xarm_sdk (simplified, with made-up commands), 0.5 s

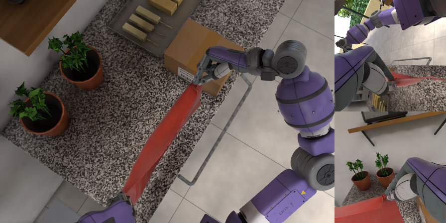R 358 -499 310, 29 66 -69, 95 -30 12, 0, tips 9 43 125, 17 49 125, 6 45 63, -10 43 56. L 358 -149 309, 35 -35 -87, 71 70 0, 0, tips 16 -40 123, 17 -55 124, 7 -45 63, -10 -43 56. Camera 264 -212 1023, 15 -24 -96, -84 -54 0
right.set_servo_cartesian([357.6, -499.3, 310.0, 170.3, -45.2, 79.6])
right.set_gripper_position(0)
right.move_thumb(8.9, 42.8, 124.6)
right.move_index(17.3, 48.6, 124.8)
right.move_middle(6.3, 44.9, 63.0)
right.move_ring(-10.0, 43.0, 55.6)
left.set_servo_cartesian([357.6, -149.0, 309.0, -179.9, 29.8, 134.8])
left.set_gripper_position(0)
left.move_thumb(16.0, -39.7, 122.5)
left.move_index(16.8, -54.7, 123.8)
left.move_middle(6.5, -44.8, 63.0)
left.move_ring(-10.3, -43.1, 55.5)

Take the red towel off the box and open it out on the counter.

right.set_servo_cartesian([357.1, -505.0, 309.8, 170.3, -45.2, 79.6])
right.move_thumb(16.7, 59.0, 119.2)
right.move_index(20.1, 33.6, 118.3)
right.move_middle(6.3, 44.5, 63.0)
right.move_ring(-9.9, 42.4, 56.2)
left.set_servo_cartesian([357.5, -143.4, 309.0, -179.9, 29.8, 134.8])
left.move_thumb(16.0, -45.5, 120.5)
left.move_index(17.7, -48.7, 121.7)
left.move_middle(6.5, -44.6, 63.1)
left.move_ring(-10.2, -43.2, 55.4)
